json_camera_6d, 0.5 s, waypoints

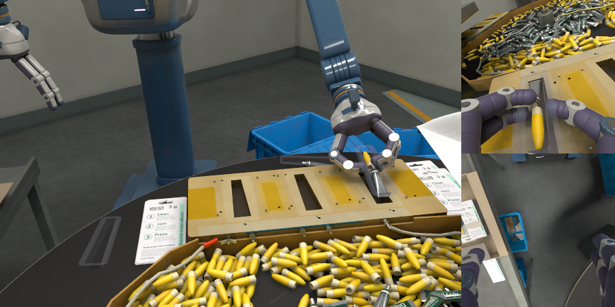R -412 -102 791, 4 87 49, 99 1 -11, 126, tips 0 -75 146, 12 74 147, -12 74 147. L 250 29 720, 9 84 -53, -94 25 24, 12, tips 0 16 129, 12 -10 129, -12 -16 131. Camera 460, -5 -87 -49
{"right": {"position": [-0.412, -0.102, 0.791], "rotation": [0.097, -0.495, 0.863, 0.994, 0.009, -0.106], "gripper": 0.126, "thumb": [0.000, -0.075, 0.146], "index": [0.012, 0.074, 0.147], "middle": [-0.012, 0.074, 0.147]}, "left": {"position": [0.250, 0.029, 0.720], "rotation": [-0.332, -0.475, -0.814, -0.939, 0.248, 0.238], "gripper": 0.012, "thumb": [0.000, 0.016, 0.129], "index": [0.012, -0.010, 0.129], "middle": [-0.012, -0.016, 0.131]}}

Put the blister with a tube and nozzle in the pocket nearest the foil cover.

{"right": {"position": [-0.412, -0.102, 0.790], "rotation": [0.097, -0.495, 0.863, 0.994, 0.009, -0.106], "gripper": 0.126, "thumb": [0.000, -0.075, 0.146], "index": [0.012, 0.074, 0.147], "middle": [-0.012, 0.074, 0.147]}, "left": {"position": [0.251, 0.044, 0.725], "rotation": [-0.333, -0.475, -0.814, -0.939, 0.248, 0.239], "gripper": 0.000, "thumb": [0.000, 0.012, 0.127], "index": [0.012, -0.009, 0.129], "middle": [-0.012, -0.009, 0.128]}}
